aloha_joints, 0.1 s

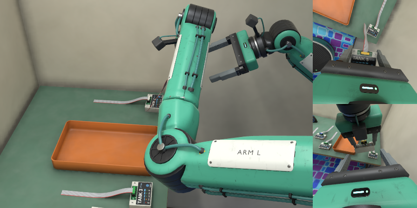R joints 32 9 -33 108 -147 64 -23, 644 46 234, 60 67 -44, 80 -51 31, 94. L joints 61 23 -55 90 49 -96 -72, 700 114 197, 32 -5 -95, 80 -52 30, 74. Torso joints 687. Camera 83 722 788, 59 -50 -63, -64 -77 1
[1.072, 0.407, -0.962, 1.563, 0.850, -1.674, -1.252, 0.67, 0.550, 0.155, -0.577, 1.884, -2.567, 1.109, -0.402, 0.85, 0.687]

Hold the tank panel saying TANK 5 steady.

[1.072, 0.407, -0.961, 1.562, 0.850, -1.673, -1.252, 0.58, 0.564, 0.123, -0.596, 1.814, -2.583, 1.068, -0.417, 0.85, 0.687]
